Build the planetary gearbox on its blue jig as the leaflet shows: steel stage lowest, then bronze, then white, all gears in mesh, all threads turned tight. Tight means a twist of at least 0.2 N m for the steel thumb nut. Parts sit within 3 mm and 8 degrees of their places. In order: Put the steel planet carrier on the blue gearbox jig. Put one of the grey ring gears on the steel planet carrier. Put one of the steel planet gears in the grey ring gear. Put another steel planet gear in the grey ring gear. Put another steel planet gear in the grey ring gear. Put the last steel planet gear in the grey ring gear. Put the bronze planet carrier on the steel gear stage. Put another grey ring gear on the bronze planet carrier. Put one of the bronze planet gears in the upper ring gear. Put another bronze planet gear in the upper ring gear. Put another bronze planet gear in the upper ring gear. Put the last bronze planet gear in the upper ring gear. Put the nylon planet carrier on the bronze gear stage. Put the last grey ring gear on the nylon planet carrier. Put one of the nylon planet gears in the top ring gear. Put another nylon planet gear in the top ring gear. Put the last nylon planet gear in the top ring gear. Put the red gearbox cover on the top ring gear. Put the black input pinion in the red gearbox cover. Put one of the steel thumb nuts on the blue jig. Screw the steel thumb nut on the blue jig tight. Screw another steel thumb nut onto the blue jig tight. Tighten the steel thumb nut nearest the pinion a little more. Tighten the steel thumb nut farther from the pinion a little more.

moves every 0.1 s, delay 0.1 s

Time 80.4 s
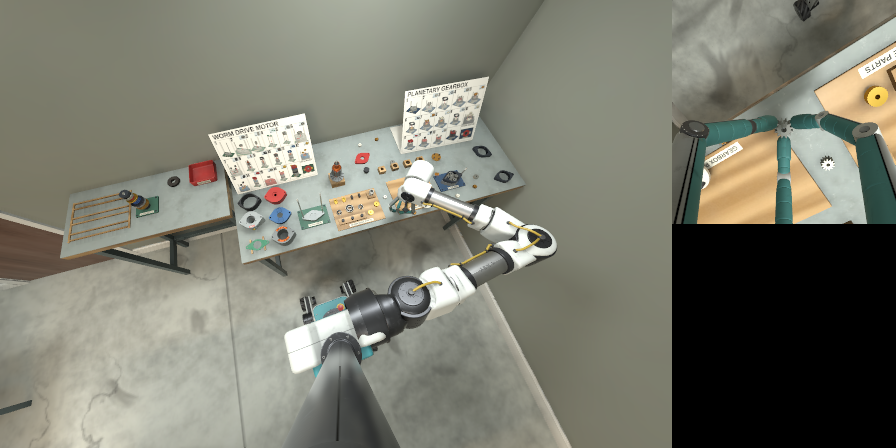C569 R571738355500600500431500573016t500486699i512507700m488507700e633656287

R499453499
R499464499
R499478499
hold
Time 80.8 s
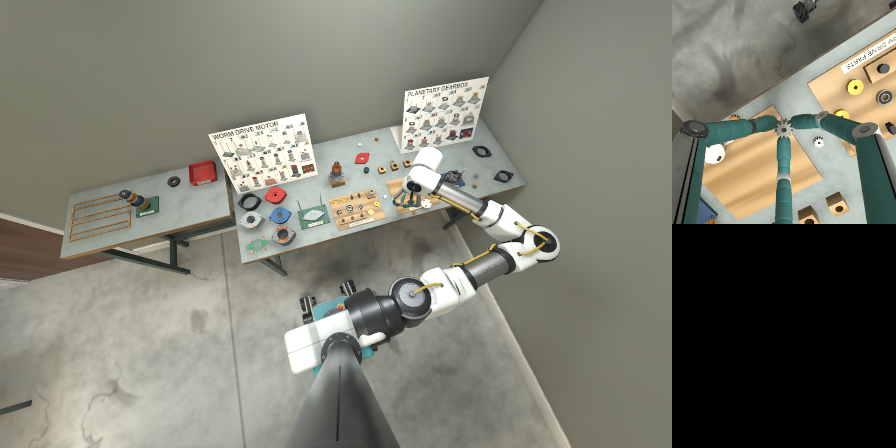C569 R571723355500600501431500573016t500486699i512507700m488507700e633655287

hold
hold
hold
hold
B504497497
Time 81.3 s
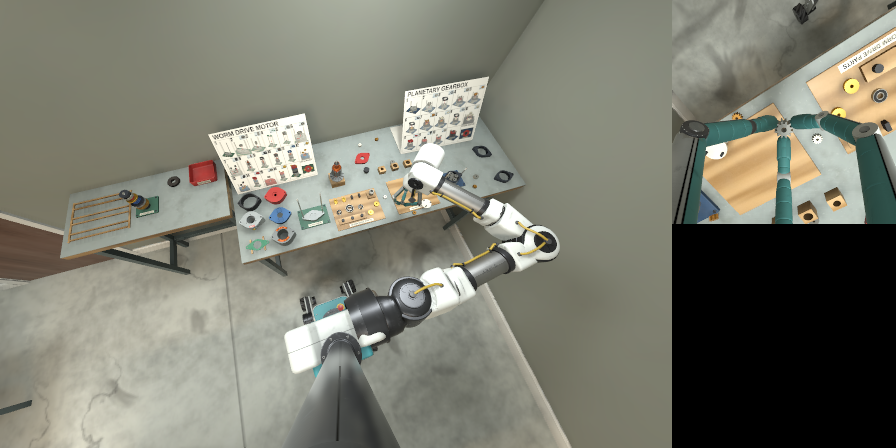C569 R571720355500600500431500573016t500486699i512507700m488507700e633654287

B511490490
B519481483
B526473477
B532466471
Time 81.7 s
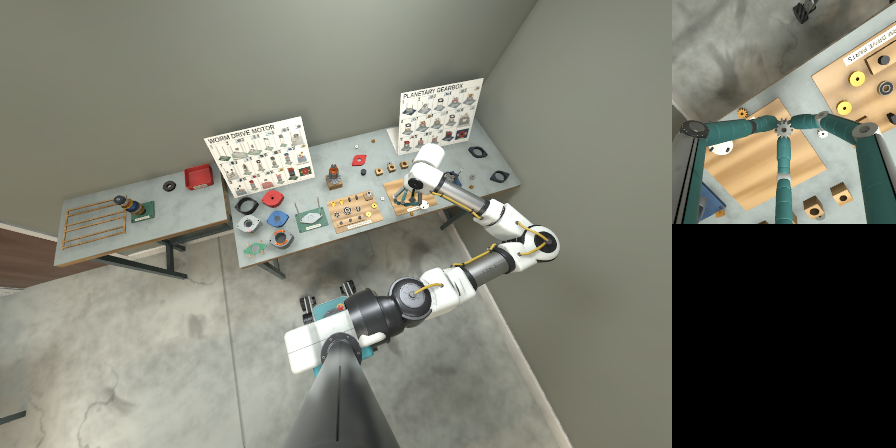C569 R573720356500600500431500573016t500486699i512507700m488507700e635654289

B537461465
B542456461
B545453458
B547451457
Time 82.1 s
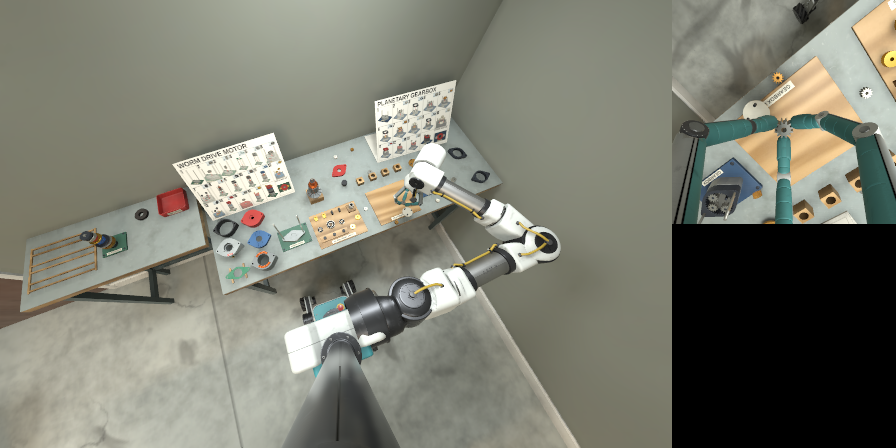C569 R573720356500600500431500573016t500486699i512507700m488507700e635654288

Rt500503499i495496497m506497497 B548450456
B547450456
B545452457
B542456460
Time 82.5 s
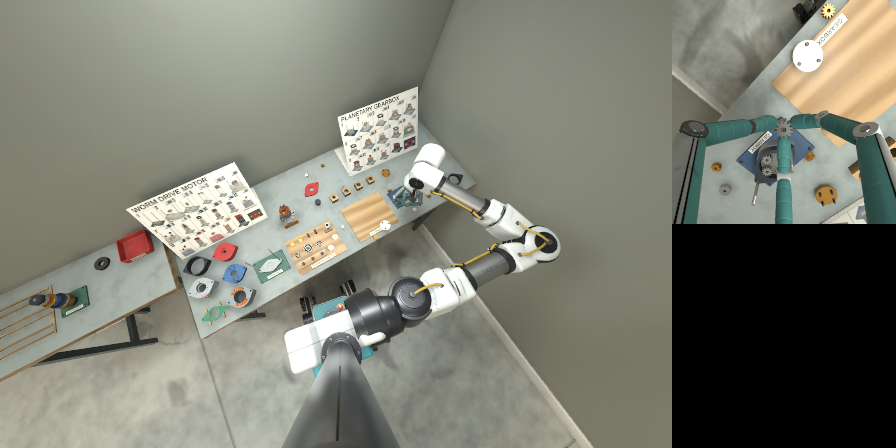C569 R572720355500600500431500573016t500485699i513506699m488507699e634654287

Ri495497499m504498499 B539460464
B534466469
B527472475
B520479482
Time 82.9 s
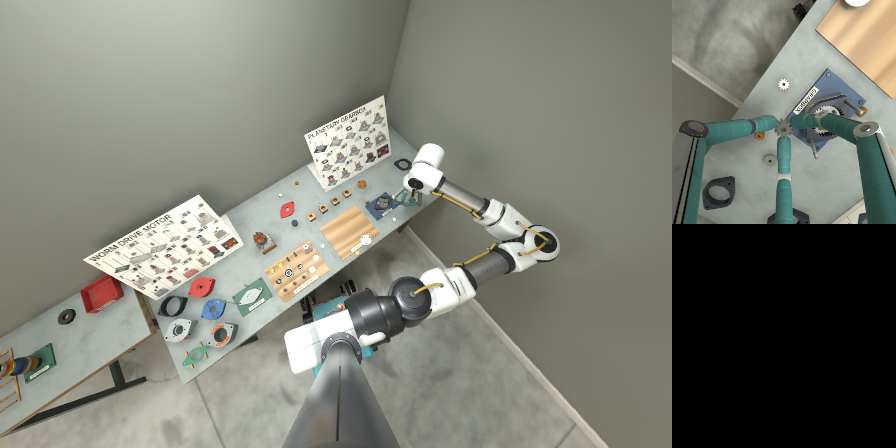C570 R570720355500600500431500573016t500485699i513506699m488507699e632654286

B513487488
hold
hold
hold
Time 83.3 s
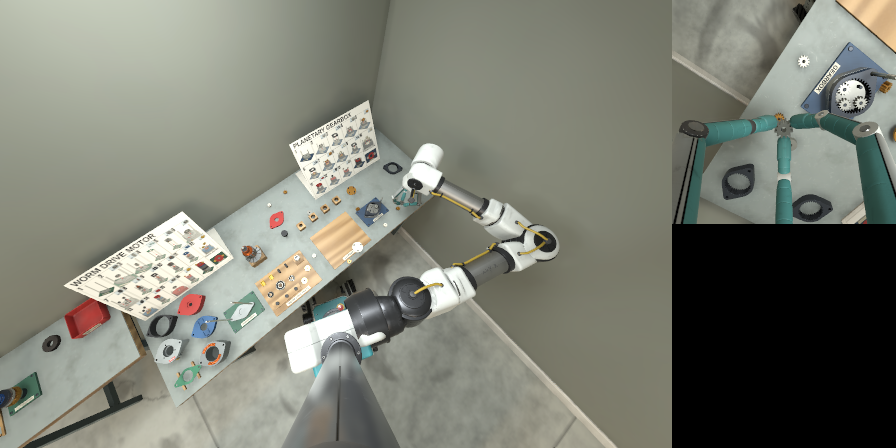C570 R569720354500600500431500573016t500485699i513506699m488507699e630654286

Rt500504499i495498498m505496498
hold
hold
hold
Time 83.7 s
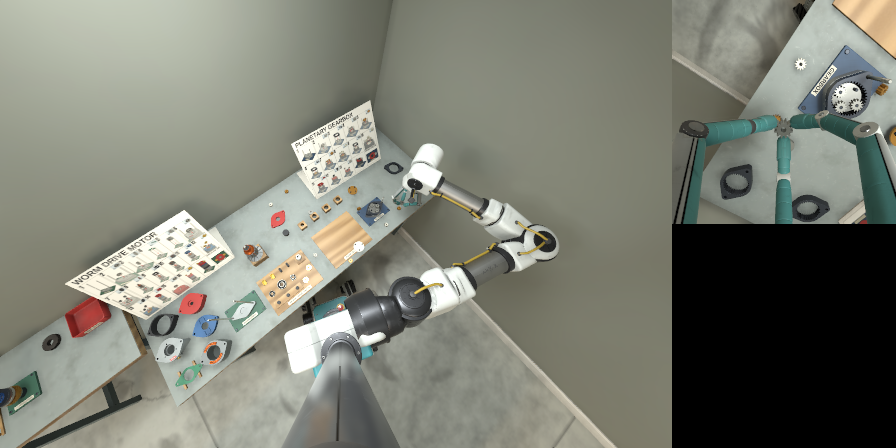C569 R570720355500600500431500573016t500485699i512507699m488507699e633654288

hold
hold
hold
R494500499
R487501499
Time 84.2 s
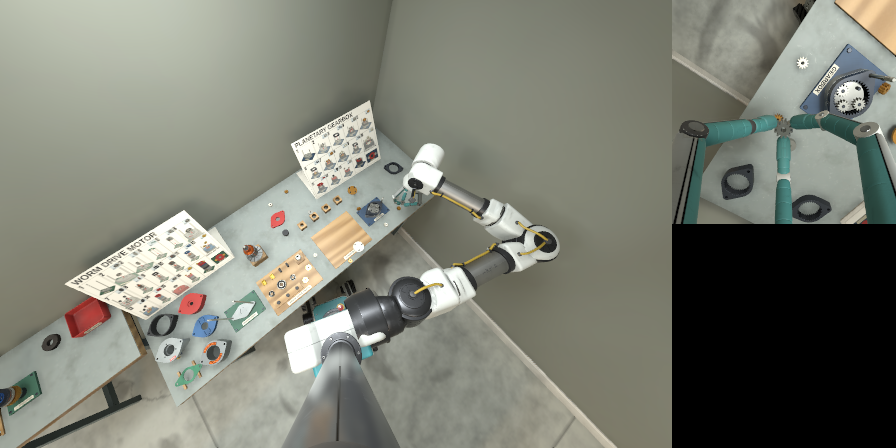C569 R571720355500600500431500573016t500485699i512507699m488507699e633654287

R475504500500501500500
R463507501500502500500
R451510502500503500500
R443513502501503500500
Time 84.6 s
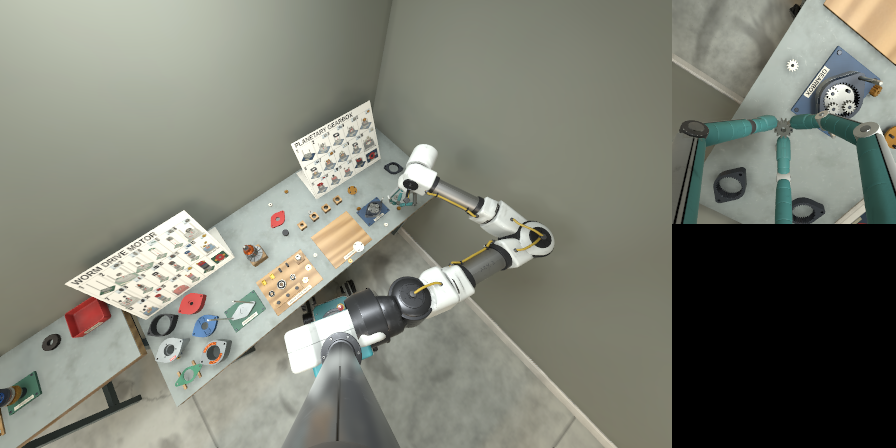C569 R565722356500600500432500573016t500485699i512507699m488507699e630656292

R444516502501503500500
R449519501
R461521501500502500500
R471524500
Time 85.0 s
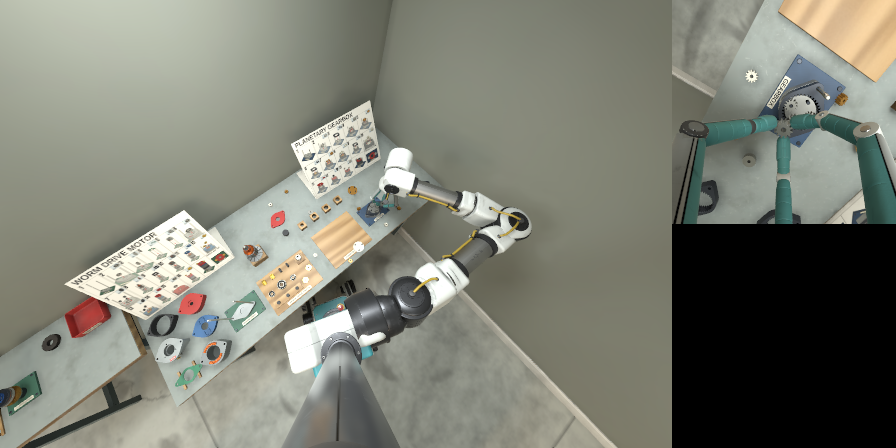C569 R548727357500600500434500575016t500485699i512507699m488507699e623661305

R483526499
R491528499
R496525499
R499520499i496496499m505498499
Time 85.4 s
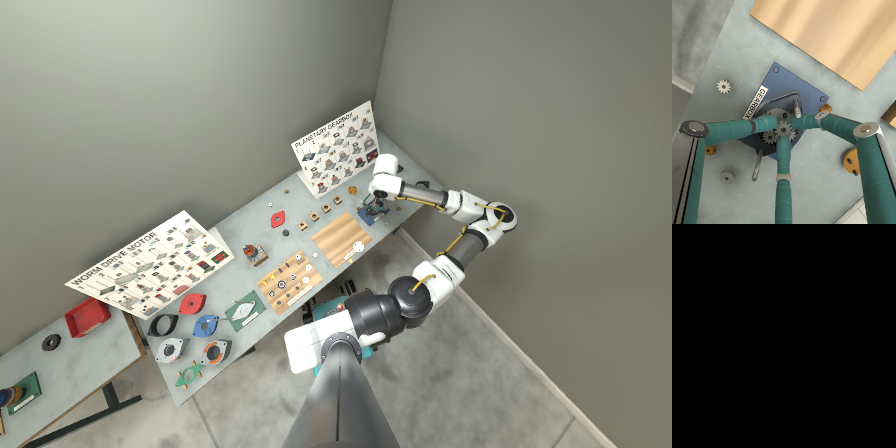C569 R541734357501600500435500576016t500485699i512507699m488507699e619665310

R499512499
hold
hold
hold
